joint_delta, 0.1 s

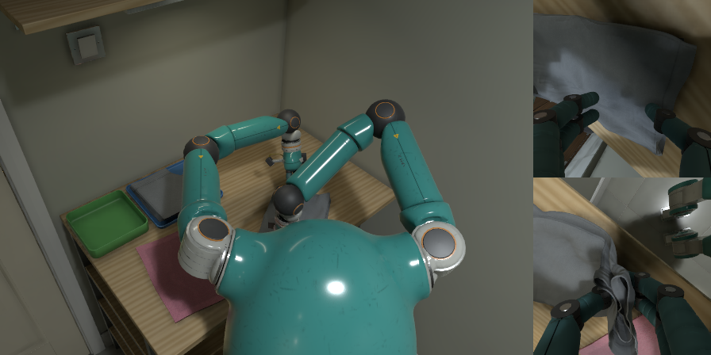R joints 139 23 -94 127 91 -71 -38, 279 53 859, 20 -4 -98, -97 16 -21, 0, tips 0 -10 145, 12 4 147, -12 5 147. L joints 107 37 -74 71 -67 92 49, 493 7 850, -40 -16 -90, 91 -18 -37, 54, tips 0 36 146, 12 -35 146, -12 -35 147. Torso joints 394. Base. Camera -494 146 1820, 74 -3 -67, 0 -100 4

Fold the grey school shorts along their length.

R500500500500500500500501t500525485i500480489m500480489 L513488493486484500500484t500493500i500508500m500508500 B500500500
